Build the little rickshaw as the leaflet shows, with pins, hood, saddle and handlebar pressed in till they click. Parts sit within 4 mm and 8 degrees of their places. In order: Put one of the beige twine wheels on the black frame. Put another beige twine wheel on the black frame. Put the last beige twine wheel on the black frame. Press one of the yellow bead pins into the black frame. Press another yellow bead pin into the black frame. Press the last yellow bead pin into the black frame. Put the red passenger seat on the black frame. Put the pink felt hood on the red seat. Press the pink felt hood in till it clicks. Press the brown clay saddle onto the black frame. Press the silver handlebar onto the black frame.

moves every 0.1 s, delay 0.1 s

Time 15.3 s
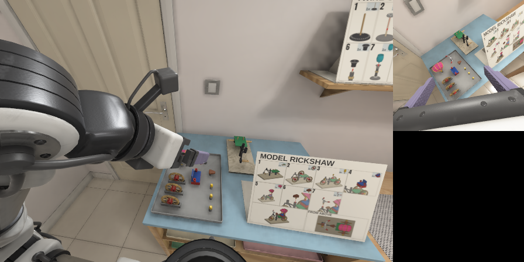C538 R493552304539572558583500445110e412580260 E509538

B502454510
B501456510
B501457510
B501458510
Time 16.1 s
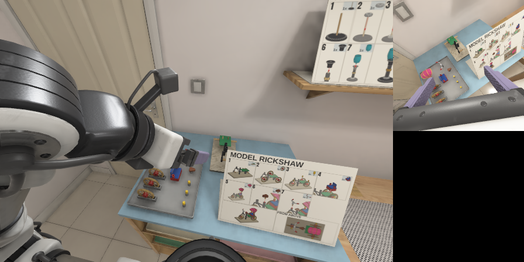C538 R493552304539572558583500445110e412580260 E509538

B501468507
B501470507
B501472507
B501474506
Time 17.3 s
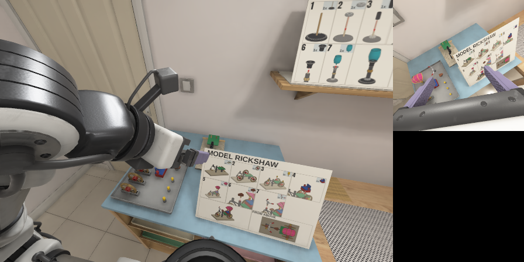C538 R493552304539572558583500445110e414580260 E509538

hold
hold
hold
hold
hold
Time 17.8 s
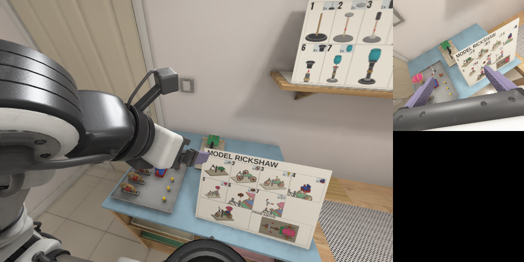C538 R493552304539572558583500445110e414580260 E509538

hold
R500499501500499499500
R502498505500498497500
R503495511500495494500e500498499
R505492518501492491500e499496495
R505488524502488487500e499495493
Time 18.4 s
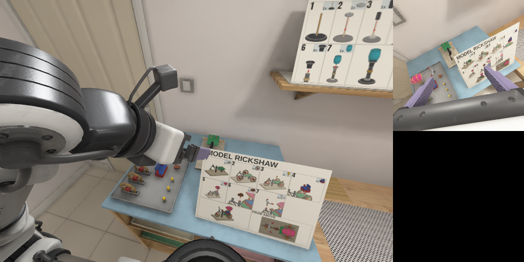C538 R493551306540570559585496447110e414579260 E509538

R506486530502486483500e499495492
R505484537503484480500e499495492
R503481542504482477500e499493489
R500478546505481475500e499491488
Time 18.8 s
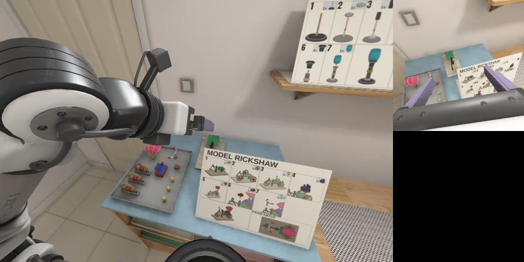C538 R495545318542559569591477464110e414577257 E509538

R496477549506481473500e499492488
R492476550508482471500e500492487
R489477549509484470500e500492485
R487478547510487470500e500491484
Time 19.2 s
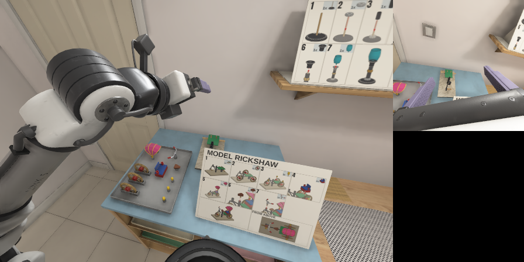C538 R494536338540538584583446485110e413572252 E509538

R485481543510490471500e500492485
R484485537511493473500e501491483
R484490531511497474500e501492481
R486496524509501476500e502490481
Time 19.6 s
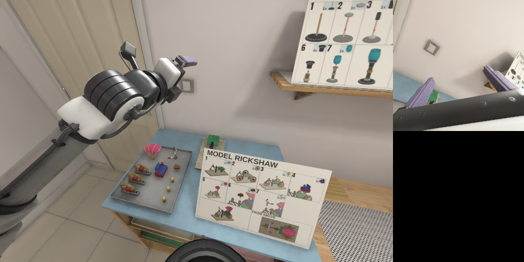C538 R488528356536510593556418487110e414569246 E509538

R489503518507505479500e502490482
R492510511505508482500e502492483
R495518505502511485500e503492485
R497524499499514488500e504491485
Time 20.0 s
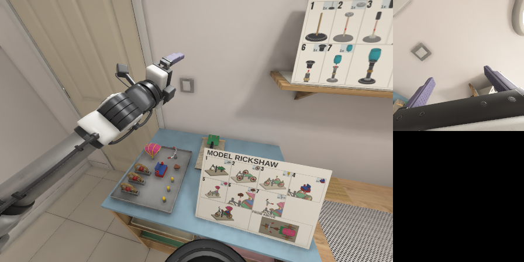C538 R483529364541488591528407475110e415564239 E509538

R499530495496515490500e503492485
R500533491493515491500e504491487
R502537487491515493500e504492487
R501537485489514495500e504492488
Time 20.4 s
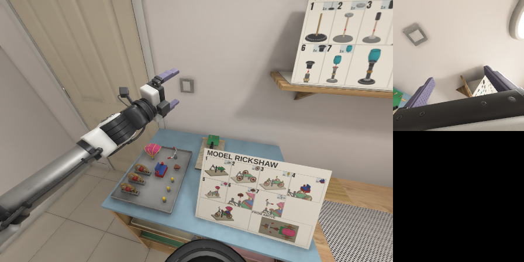C538 R482541363556484581507403476110e416562233 E509538

R500535484489513496500e504492490
R500532485489512497500e503492492
R500528486490510498500e503493494
R500522488491507499500e503494495
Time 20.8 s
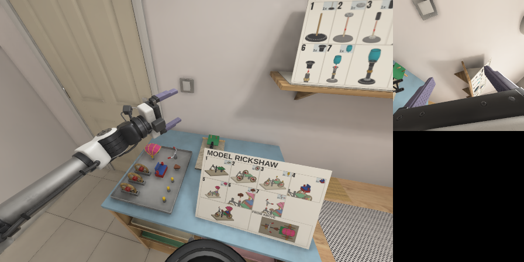C538 R483555356570491571497401490110e417560228 E509538

R499516491494505499500e502496496
R499508495e501498498
R500503499499501500500e500499500
Re500499500
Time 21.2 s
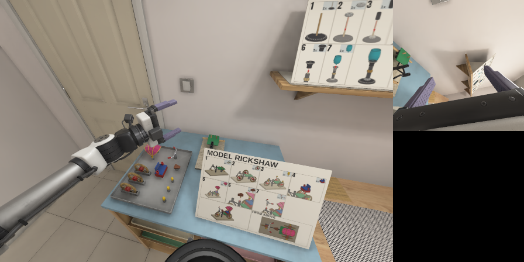C538 R482562352575495566495400499110e418558227 E509538

hold
R500500500
Re499503500
Re496516500
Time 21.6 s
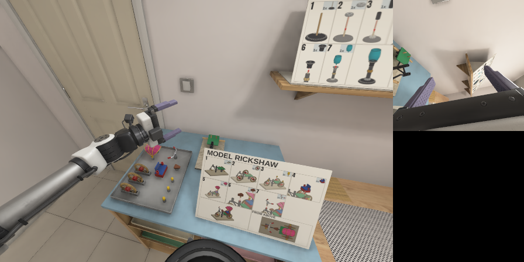C538 R483562352575496566495400499110e418558227 E509538

Re494528501
Re494533502
Re495534503
Re496533503
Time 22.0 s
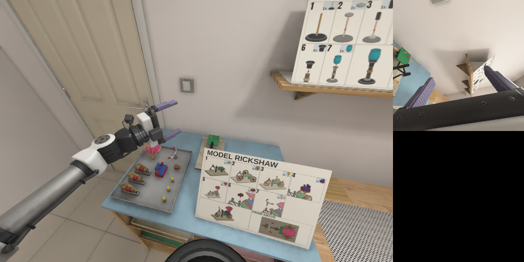C538 R483562352575496566495400499110e416567227 E509538

R499499500e497534505
hold
hold
hold
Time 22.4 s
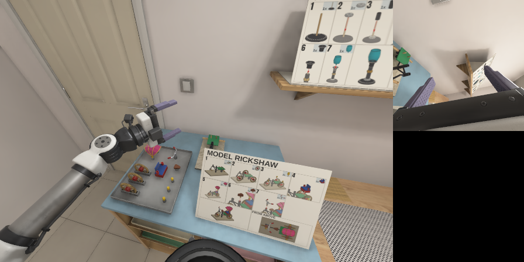C538 R483562352575496566495400499110e415580228 E509538

hold
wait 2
R501502499497502504460
R502506499495504510460
R502510498492505514460e497510513
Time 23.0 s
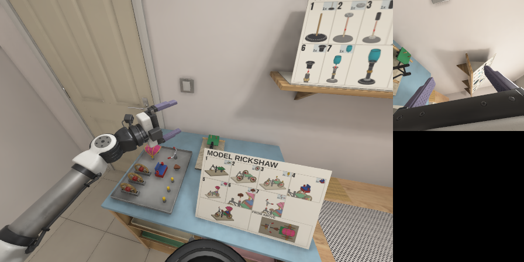C538 R483563352576498565497400501110e415578228 E509538

R501514498491504515500
R496518500489503515460
R496518498488503516460
R495520497488502515460e497514518
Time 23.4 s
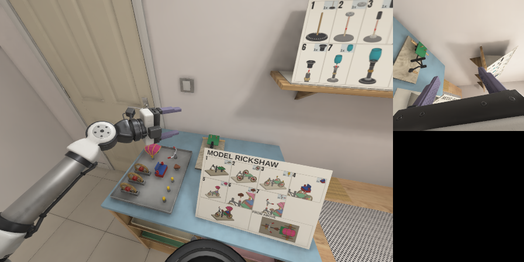C538 R483568351578522559518403513079e414573232 E509538

R493521498488501515463e494541526
R488523500487499514500
R487521499487498515500
R486521497488497515500
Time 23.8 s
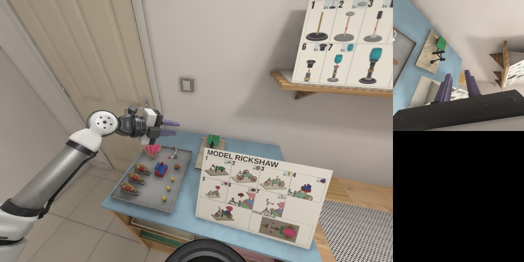C538 R480576350571548551538412529027e413577239 E509538

R484521498488496515500
R481522499488495515500
R481521498488495515500
R480520498489494514500e506472505
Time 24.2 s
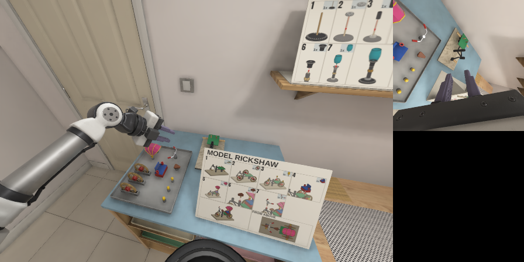C538 R473585350556570544553429546027e415562240 E509538

R478519499490492514500e506476506
R475519499490491515500e507475506
R475518499490491515500e506480508
R475517499491491515500e504487510
